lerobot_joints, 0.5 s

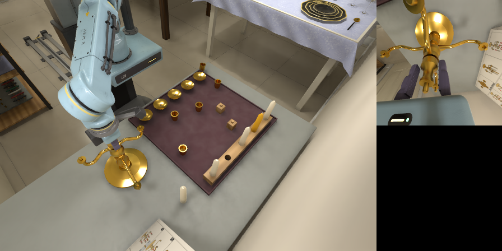R joints 17 49 -29 65 -133 -84 -108, 607 -323 189, 0 0 -100, 100 -4 0, 41. Torso joints 480. Camera 942 -390 684, -39 42 -82, 72 70 2
{"j1.pos": 16.9, "j2.pos": 48.9, "j3.pos": -28.5, "j4.pos": 65.2, "j5.pos": -133.0, "j6.pos": -84.4, "j7.pos": -107.7, "grip.pos": 56, "t1.pos": 479.7}

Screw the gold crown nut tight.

{"j1.pos": 19.6, "j2.pos": 45.4, "j3.pos": -19.5, "j4.pos": 69.5, "j5.pos": -142.1, "j6.pos": -80.2, "j7.pos": -158.3, "grip.pos": 56, "t1.pos": 479.7}
